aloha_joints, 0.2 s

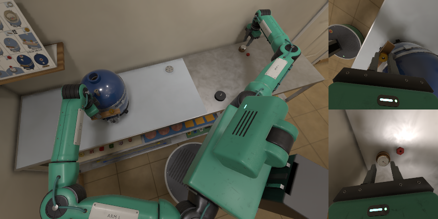R joints 92 104 -99 50 -86 85 -103, 202 -954 79, 1 1 -100, -76 65 0, 40. L joints 100 26 -90 80 -82 96 -53, 664 117 224, 0 0 -100, 95 -30 0, 24. Torso joints 579. Base. Camera 209 183 940, 23 -34 -91, -84 -54 -1
[1.746, 0.456, -1.570, 1.405, -1.431, 1.674, -0.925, 0.22, 1.613, 1.807, -1.722, 0.871, -1.497, 1.476, -1.803, 0.36, 0.579, 0.000, 0.000, 0.000]

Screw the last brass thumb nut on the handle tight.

[1.736, 0.457, -1.554, 1.407, -1.443, 1.684, -1.386, 0.00, 1.613, 1.807, -1.723, 0.871, -1.496, 1.475, -1.803, 0.36, 0.579, 0.000, 0.000, 0.000]
